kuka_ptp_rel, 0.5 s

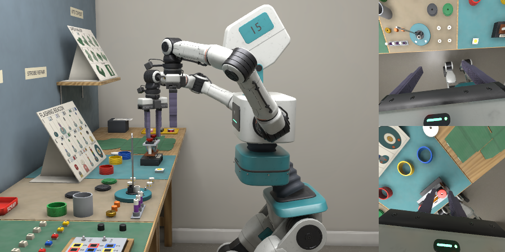R joints 117 43 -101 91 -71 97 -76, 481 -233 119, 0 0 -100, -83 -55 0, 41. L joints 147 36 -117 95 -46 98 -129, 397 193 242, 0 0 -100, 0 -100 0, 128. Torso joints 207. Base. Camera 414 1798 476, -5 -99 -15, -100 5 0

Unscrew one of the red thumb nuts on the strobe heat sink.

R: PTP_REL {A1 4.54, A2 -0.77, A3 -6.43, A4 -0.07, A5 3.31, A6 -3.29, A7 62.20}
